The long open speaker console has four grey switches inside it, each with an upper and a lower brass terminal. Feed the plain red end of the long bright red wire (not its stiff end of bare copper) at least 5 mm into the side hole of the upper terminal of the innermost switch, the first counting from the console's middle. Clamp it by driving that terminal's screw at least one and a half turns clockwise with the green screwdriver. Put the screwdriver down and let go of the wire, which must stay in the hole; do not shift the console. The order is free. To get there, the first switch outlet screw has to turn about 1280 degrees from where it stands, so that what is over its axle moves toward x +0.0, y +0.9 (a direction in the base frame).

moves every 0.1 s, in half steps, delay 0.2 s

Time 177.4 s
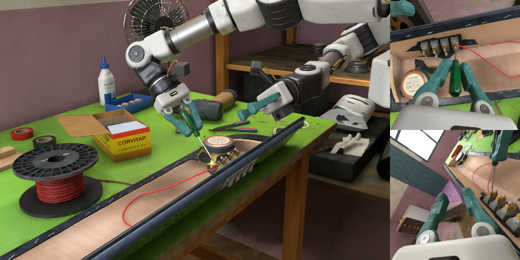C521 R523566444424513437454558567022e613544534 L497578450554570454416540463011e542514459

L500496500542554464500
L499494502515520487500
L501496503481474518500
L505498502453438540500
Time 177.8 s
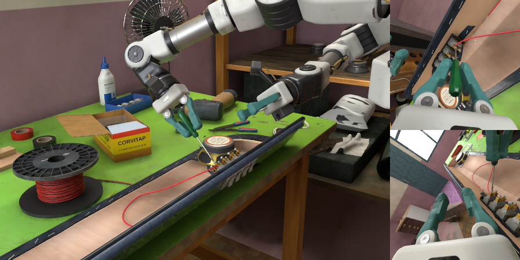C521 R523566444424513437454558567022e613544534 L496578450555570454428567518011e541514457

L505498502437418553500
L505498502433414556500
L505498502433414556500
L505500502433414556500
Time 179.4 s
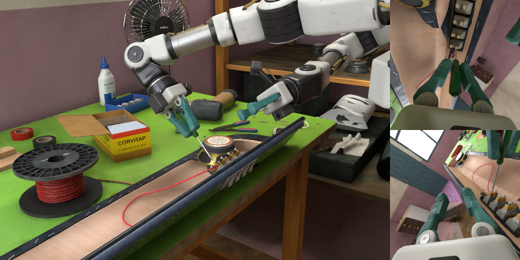C521 R523566444424513437454558567022e613544534 L496579451554570454563430466011e543522459

L507500499520526485500
L508498501548560462500
L506496501563582447500
L507496499567586444500
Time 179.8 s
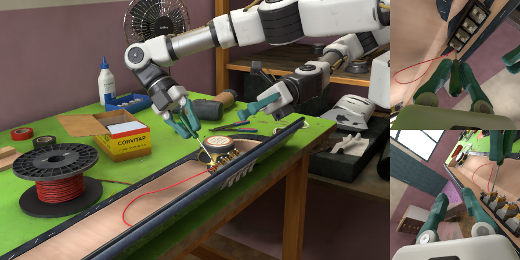C521 R523566444424513437454558567022e613544534 L496579451554570454568431474011e544521460

L505496498567588444500
L507496499568586445500
L507494499568588445500
L505494498567586444500
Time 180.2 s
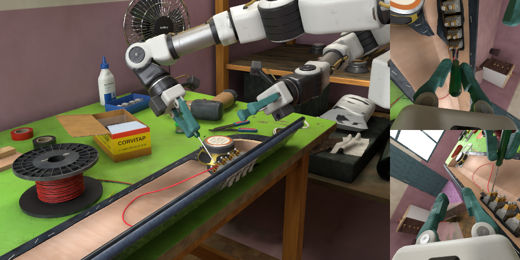C521 R523566444424513437454558567022e613544534 L497579451554570454512440421011e544519460

L505496498567586444500
L504496495567586444500
L504496495568588445500
L504496495568588445500
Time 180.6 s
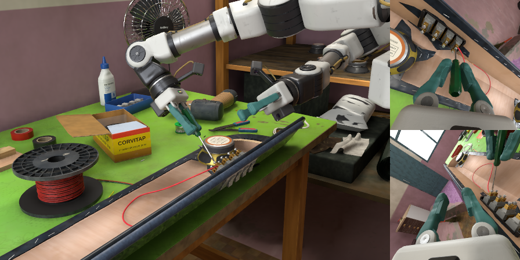C521 R523566444424513437454558567022e613544534 L497578450555570454448485416011e544517460

L503496497569588443500
L503496497567588443500
L502498496567588443500
L502498496563582447500
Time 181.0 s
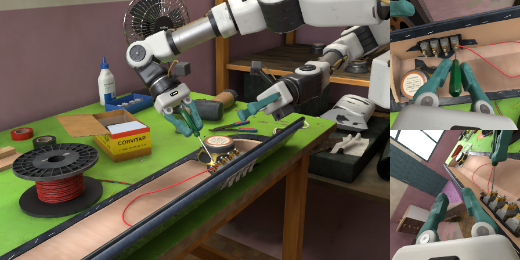C521 R523566444424513437454558567022e613544534 L497578450554571455416540462011e543515459

L502498496542554464500
L503498499
hold
hold
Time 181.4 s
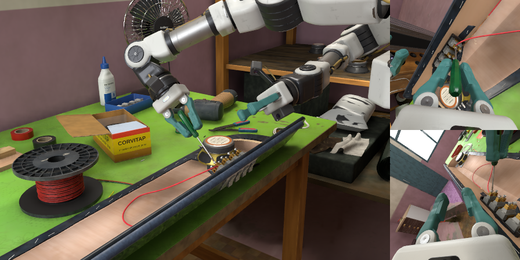C521 R523566444424513437454558567022e613544534 L497578449555570454429568518011e542514458

L502496501502500501500
L502496501498496504500
L502496501478470521500
L504496502453440540500
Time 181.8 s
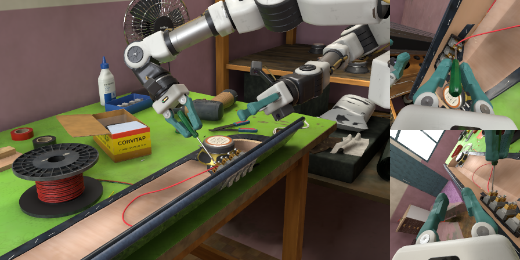C521 R523566444424513437454558567022e613544534 L497578450555570455429568519011e542514458

L505498502437418553500
L505498502433412556500
L505498502433412556500
L503498503433414556500
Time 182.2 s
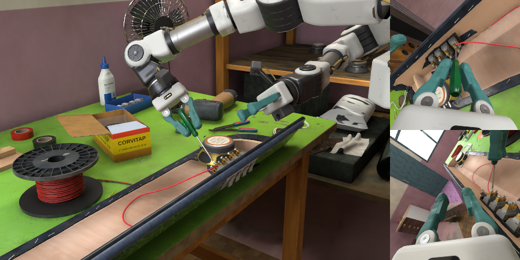C521 R523566444424513437454558567022e613544534 L497578450554571455416546471011e543515459

L503500503433414556500
L503500503433412556500
L504500502433410556500
L504500502433412556500
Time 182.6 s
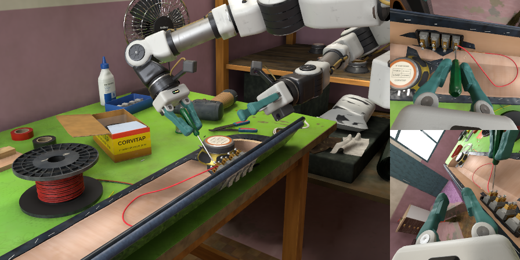C521 R523566444424513437454558567022e613544534 L497578451554571455441493419011e544517460

L502500501432412555500
L500500500432412555500
L500500500433412556500
L501500498433412556500
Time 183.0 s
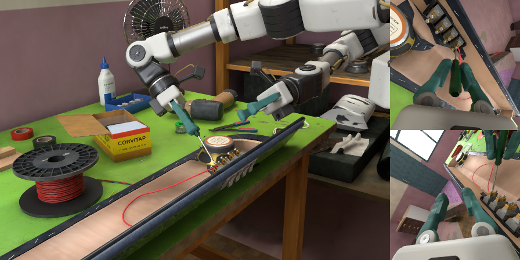C521 R523566444424513437454558567022e613544534 L496578451554571455503445417011e544520460

L501498498433414556500
L501500498438418551500
L503500497458442536500
L506500496485478513500
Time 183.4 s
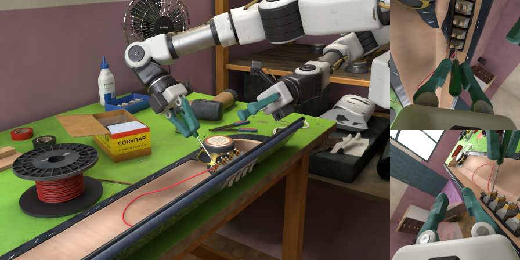C521 R523566444424513437454558567022e613544534 L496579451554571455563430466011e544522460

L507498499520526485500
L508496501546562461500
L506496501562584449500
L506496501566586446500
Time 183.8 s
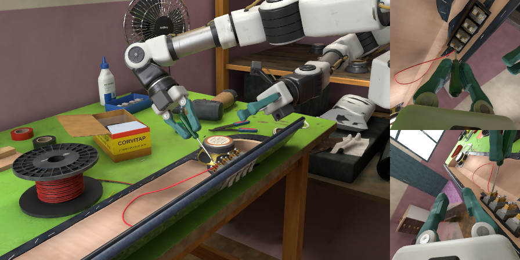C521 R523566444424513437454558567022e613544534 L496579450554571455568432473011e544522460

L507496499566586446500
L507496499567588444500e495486498
L507496499566588446500
L506496496567588444500
